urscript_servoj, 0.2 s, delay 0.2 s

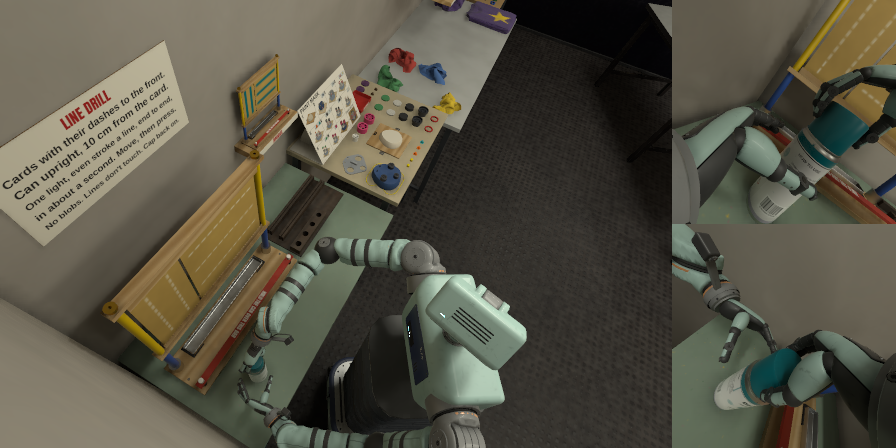R joints 60 33 -63 82 77 -59 24, 533 -28 190, 0 -1 -100, 64 77 -1, 50, tips 13 10 105, 17 72 105, 3 72 105. L joints 23 2 -8 56 119 -44 -11, 532 16 127, 8 -99 -10, -100 -8 0, 81, tips 12 10 103, 18 -89 104, 4 -89 106. Torso joints 349. Base. Camera 409 261 1481, -11 -54 -84, -99 4 10
servoj([1.0553, 0.5730, -1.0961, 1.4228, 1.3419, -1.0218, 0.4165]) # right
rq_move(98) # right
set_thumb([0.013, 0.010, 0.105]) # right
set_index([0.017, 0.072, 0.105]) # right
set_middle([0.003, 0.072, 0.105]) # right
servoj([0.3968, 0.0350, -0.1366, 0.9720, 2.0807, -0.7606, -0.1909]) # left
rq_move(0) # left
set_thumb([0.012, 0.010, 0.103]) # left
set_index([0.018, -0.089, 0.104]) # left
set_middle([0.004, -0.089, 0.106]) # left
set_torso([0.349])
set_base([0.000, 0.000, 0.0000])

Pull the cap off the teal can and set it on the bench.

servoj([1.1060, 0.4645, -1.0076, 1.0726, 1.9836, -1.2557, -0.5806]) # right
rq_move(144) # right
set_thumb([0.014, 0.043, 0.096]) # right
set_index([0.017, 0.050, 0.103]) # right
set_middle([0.004, 0.059, 0.103]) # right
servoj([0.4557, -0.0301, -0.1799, 0.8709, 2.1381, -0.6850, -0.3168]) # left
set_thumb([0.012, 0.010, 0.104]) # left
set_base([0.000, 0.000, -0.0002])
